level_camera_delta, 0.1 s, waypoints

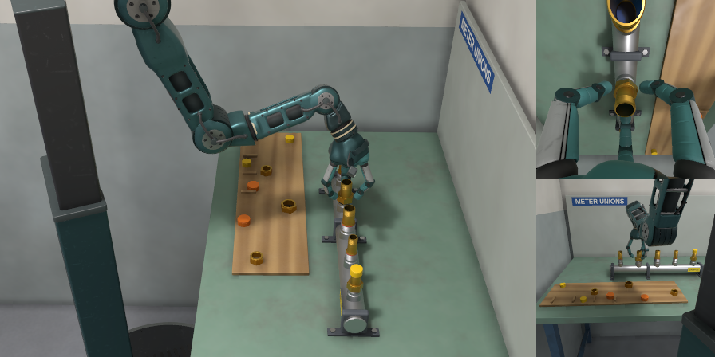R 187 1020 1325, 0 100 0, -86 0 51, 48, tips 0 -32 153, 28 16 152, -28 16 152. Base. Camera 1960, 0 60 80, 100 0 0

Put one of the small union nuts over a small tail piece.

R497440503500500500499t500501500i499499500m500500500 B501500500
